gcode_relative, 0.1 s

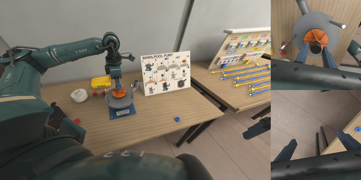R 383 -279 205, 0 0 -100, 0 100 0, 110. L 395 305 208, 0 0 -100, -76 -65 0, 37. Base. Head 29 41. Camera 103 40 506, 66 36 -66, 48 -88 0

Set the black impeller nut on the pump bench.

T2 G91 G1 X-0.1 Y0.1 Z0.4 A0.0 B0.1 C-12.4 S36.7
